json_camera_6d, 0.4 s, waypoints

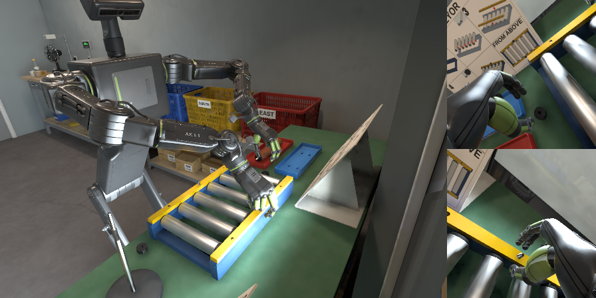R 109 176 754, 7 90 44, 79 22 -58, 37, tips 15 20 124, 24 72 125, 6 72 125, -10 41 62, -22 40 56. L 164 28 1003, 7 90 43, -80 -21 56, 43, tips 15 -18 124, 24 -76 125, 7 -77 126, -10 -40 66, -21 -39 60. Base. Camera 562, -6 -90 -43
{"right": {"position": [0.109, 0.176, 0.754], "rotation": [0.613, -0.386, 0.689, 0.786, 0.219, -0.578], "gripper": 0.037, "thumb": [0.015, 0.020, 0.124], "index": [0.024, 0.072, 0.125], "middle": [0.006, 0.072, 0.125], "ring": [-0.010, 0.041, 0.062], "little": [-0.022, 0.040, 0.056]}, "left": {"position": [0.164, 0.028, 1.003], "rotation": [-0.594, 0.384, -0.707, -0.802, -0.205, 0.561], "gripper": 0.043, "thumb": [0.015, -0.018, 0.124], "index": [0.024, -0.076, 0.125], "middle": [0.007, -0.077, 0.126], "ring": [-0.010, -0.040, 0.066], "little": [-0.021, -0.039, 0.060]}, "base": [0.000, 0.000, 0.000]}

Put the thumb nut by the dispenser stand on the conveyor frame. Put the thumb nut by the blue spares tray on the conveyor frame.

{"right": {"position": [0.102, 0.153, 0.742], "rotation": [0.613, -0.386, 0.689, 0.787, 0.219, -0.578], "gripper": 0.037, "thumb": [0.015, 0.020, 0.124], "index": [0.024, 0.073, 0.125], "middle": [0.006, 0.073, 0.125], "ring": [-0.010, 0.041, 0.065], "little": [-0.022, 0.040, 0.058]}, "left": {"position": [0.165, 0.047, 1.013], "rotation": [-0.593, 0.384, -0.707, -0.802, -0.205, 0.561], "gripper": 0.043, "thumb": [0.015, -0.018, 0.124], "index": [0.024, -0.076, 0.125], "middle": [0.006, -0.076, 0.126], "ring": [-0.010, -0.040, 0.065], "little": [-0.021, -0.039, 0.060]}, "base": [0.000, 0.000, 0.000]}
